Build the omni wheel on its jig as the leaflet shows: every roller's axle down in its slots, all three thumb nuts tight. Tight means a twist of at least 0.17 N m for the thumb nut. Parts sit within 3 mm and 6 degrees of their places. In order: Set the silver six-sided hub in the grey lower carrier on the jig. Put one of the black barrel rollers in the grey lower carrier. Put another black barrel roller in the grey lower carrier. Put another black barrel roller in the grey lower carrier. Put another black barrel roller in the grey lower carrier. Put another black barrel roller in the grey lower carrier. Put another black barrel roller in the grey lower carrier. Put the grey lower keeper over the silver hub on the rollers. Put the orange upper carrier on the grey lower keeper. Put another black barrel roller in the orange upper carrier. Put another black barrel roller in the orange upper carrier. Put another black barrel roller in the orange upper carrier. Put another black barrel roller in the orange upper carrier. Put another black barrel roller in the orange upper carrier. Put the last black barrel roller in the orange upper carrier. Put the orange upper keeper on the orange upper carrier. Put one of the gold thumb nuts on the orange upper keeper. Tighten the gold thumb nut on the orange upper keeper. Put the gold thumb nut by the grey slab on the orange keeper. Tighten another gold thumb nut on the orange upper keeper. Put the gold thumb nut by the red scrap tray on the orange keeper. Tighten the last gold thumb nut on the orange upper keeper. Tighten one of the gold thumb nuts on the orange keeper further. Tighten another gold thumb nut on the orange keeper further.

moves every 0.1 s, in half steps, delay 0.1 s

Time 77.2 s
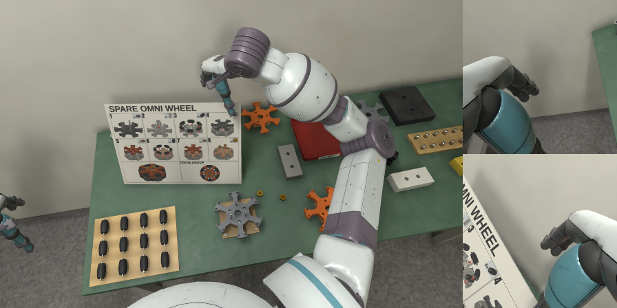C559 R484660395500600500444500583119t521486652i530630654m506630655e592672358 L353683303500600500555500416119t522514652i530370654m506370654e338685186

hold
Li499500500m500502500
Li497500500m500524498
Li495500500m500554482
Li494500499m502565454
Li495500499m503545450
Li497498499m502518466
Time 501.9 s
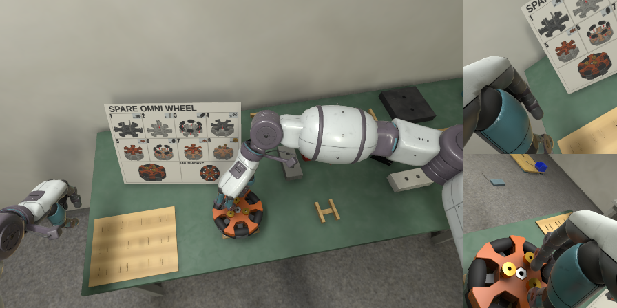C559 R498702328497600497427496432024t521536653i534580655m509580654e626646331 L391677310500600500513500401014t521466653i523418655m508446593e395628170

R500506500i500495500
Rt500504500i500494500m500495500
Rt500499500i500494500m500495500
Ri500494500m500495500
Ri500494500m500495500
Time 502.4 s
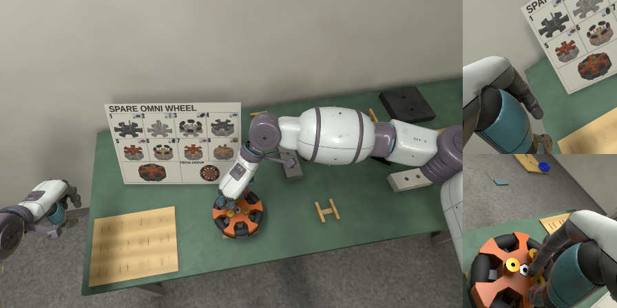C559 R498703328497600498427496432015t521538653i534572655m509574654e626645331 L391677310500600500513500401014t521466653i523418655m508446593e395628170

Rt500502500i499499500m500499500
Rt501506499i499498499m500498499
Rt501511498i499496498m500497498
Rt501512496i499494497m500495497
Rt501511497
Rt501512497i498493498m499493498
Rm499494498
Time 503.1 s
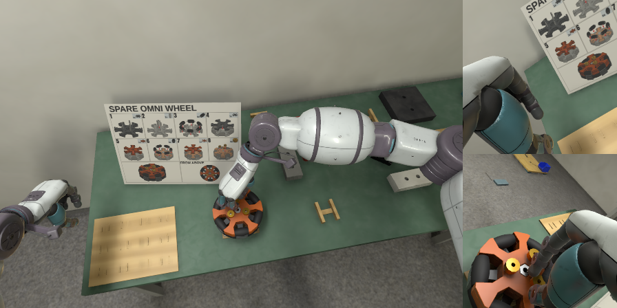C559 R498703328497600498427496432010t521539653i534569655m509571654e626645331 L391677310500600500513500401014t521466653i523418655m508446593e395628170

hold
Rt502515496i499492497m500493497
Rt502522493i498489496m499490495
Rt503523493i497488496m499489495
R500500500500510500500t503524493m499489495
R498500499499522502500i497488495
R498500499499528502500t503521494i498489496m500490496
R500500500500528500500
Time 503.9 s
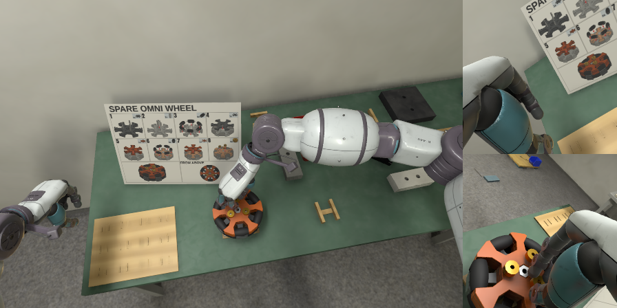C559 R498703327497600498419496441009t519540653i534568655m509571655e629644330 L391677310500600500513500401014t521466653i523418655m508446593e395628170

R499500502500518500500t505524492i498489496m499488495e518486497
hold
hold
hold
R497500501500510500500
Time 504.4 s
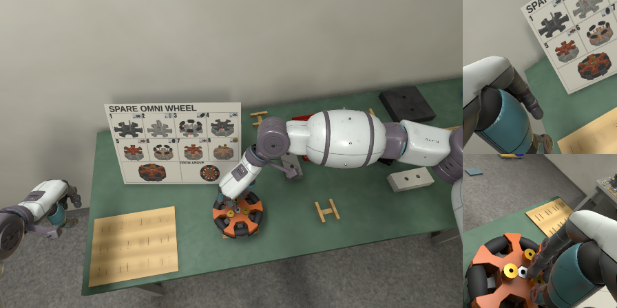C559 R498703327497600498415496448008t518540653i534567655m508571655e631642330 L391677310500600500513500401014t521466653i523418655m508446593e395628170

R497500501500520500500
R498500499500524500500
R497500501499522502500t508524492m499487493
R497500501499514502500
hold
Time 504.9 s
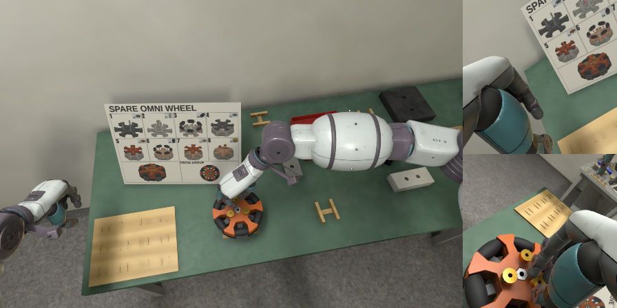C559 R498703327497600498408496462008t517540653i534566654m508571655e634640330 L391677310500600500513500401014t521466653i523418655m508446593e395628170

hold
R500500500500500500500
Rt511524492
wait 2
R500500500500500500500
hold
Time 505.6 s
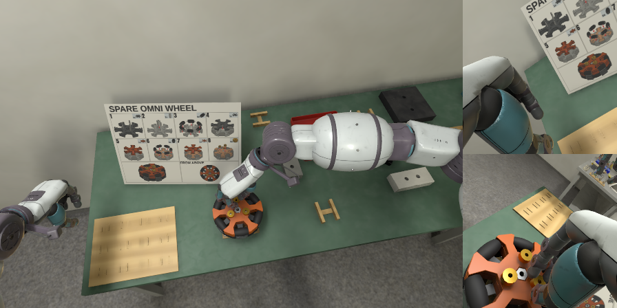C559 R498703327496600498408496462008t518540653i534566655m508571655e634640330 L391677310500600500513500401014t521466653i523418655m508446593e395628170

hold
hold
R500500500500500500500t511523493
R497500501500490500500t505511497i498495498m500494497
R497500501500480500500t499500500i499500500m500499500
R497500501500484500500t499500500i500501500m500501500
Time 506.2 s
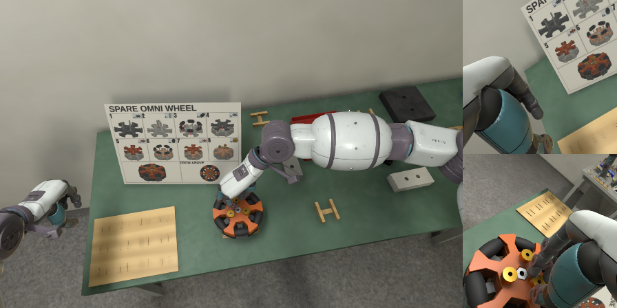C559 R498703327497600498410496457010t518539653i534567655m508571655e634641330 L391677310500600500513500401014t521466653i523418655m508446593e395628170

Rt500500499m500501500
Ri500501500m500502500
Rt500499500i500501500m500502500
Rt501496500i500506499m500506500
Rt503494500i501512499m500507500
Rt503496500i499513499m501506500
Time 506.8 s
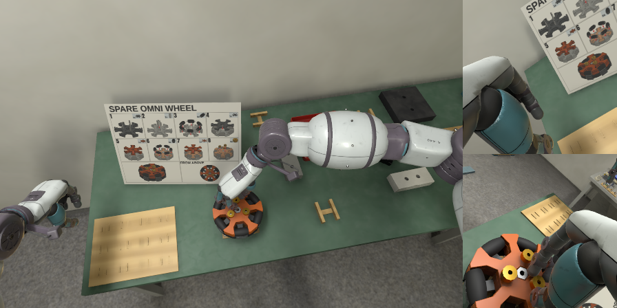C559 R498703327497600498412496452017t518536653i535571655m508575655e632643330 L391677310500600500513500401014t521466653i523418655m508446593e395628170

R500498500t502500500i499507500
R499482497500498500500t501503501i499501501
R497470489500494500500i500498501
R490474470500480500500t501502500e482490503
R485492453500468500500e466500505
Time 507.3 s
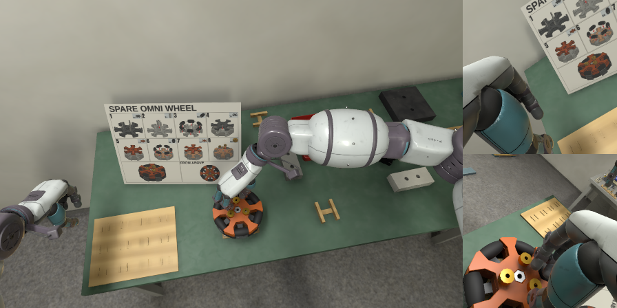C559 R497700327496600498413496451026t521534654i534581655m509581655e632642330 L391677310500600500513500401014t521466653i523418655m508446593e395628170

R482508453501466498500
R484516462501472498500
R491522480
R499524494500496500500t500501500i500497500m500497500
R503516499t500505500i500494500m500494500
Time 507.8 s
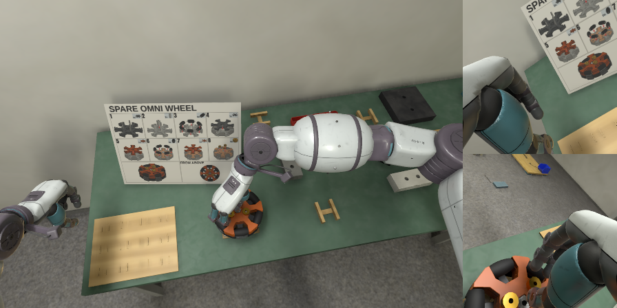C559 R494701317497600498427497432025t521535653i534580655m509581655e623644331 L391677310500600500513500401014t521466653i523418655m508446593e395628170

Ri500494500m500494500
Rt500505500i500494500m500494500
Rt500499500i500494500m500494500
Ri500494500m500499500
Rt500504499i499498499m500498498
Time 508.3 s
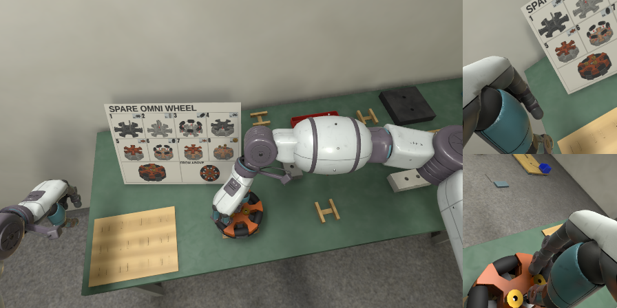C559 R494703317497600498427497431014t521538654i534572655m509573656e624645331 L391677310500600500513500401014t521466653i523418655m508446593e395628170

Rt501510498i499498499m500496498
Rt501512497i499498498m500495498
Ri499497498
hold
Ri499496499
hold
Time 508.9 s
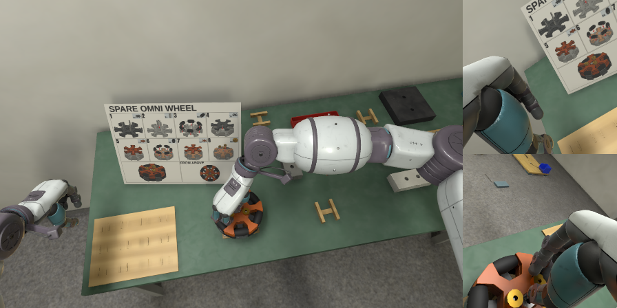C559 R494703317497600498427497431012t522540653i534571654m509573655e624645331 L391677310500600500513500401014t521466653i523418655m508446593e395628170

hold
Rm499494498
Rt501512497i499495498m499493497
Rt501518495i498492497m499491496
R498500499500502500500t501521494i498491497m499490496
R497500501500512500500m499490495
